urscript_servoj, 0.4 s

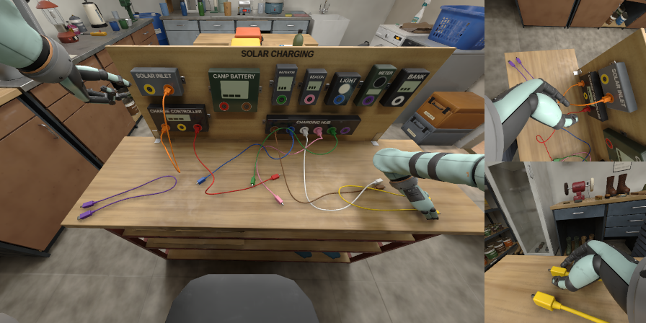R joints 76 73 -110 73 133 -130 -88, 351 -596 13, -15 -78 -61, -98 19 0, 11, tips 13 22 104, 13 56 106, 5 37 62. L joints 112 95 -79 121 -112 87 -31, 500 269 330, 70 -55 -46, 0 -64 77, 10, tips 13 -23 105, 12 -56 105, 5 -36 62. Torso joints 242. Base. Head 0 42. Camera 142 0 504, 65 0 -76, 0 -100 0
servoj([1.3292, 1.2679, -1.9150, 1.2784, 2.3242, -2.2673, -1.5330]) # right
rq_move(219) # right
set_thumb([0.013, 0.022, 0.104]) # right
set_index([0.013, 0.056, 0.106]) # right
set_middle([0.005, 0.037, 0.062]) # right
servoj([1.9552, 1.6652, -1.3847, 2.1033, -1.9575, 1.5122, -0.5406]) # left
rq_move(222) # left
set_thumb([0.013, -0.023, 0.105]) # left
set_index([0.012, -0.056, 0.105]) # left
set_middle([0.005, -0.036, 0.062]) # left
set_torso([0.242])
set_base([0.000, 0.000, 0.0000])
set_head([0.0006, 0.7410])

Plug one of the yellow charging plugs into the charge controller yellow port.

servoj([1.3287, 1.2692, -1.9146, 1.2808, 2.3232, -2.2659, -1.5325]) # right
rq_move(243) # right
set_thumb([0.013, 0.027, 0.104]) # right
set_index([0.013, 0.050, 0.106]) # right
rq_move(224) # left
set_thumb([0.013, -0.024, 0.104]) # left
set_index([0.013, -0.057, 0.105]) # left
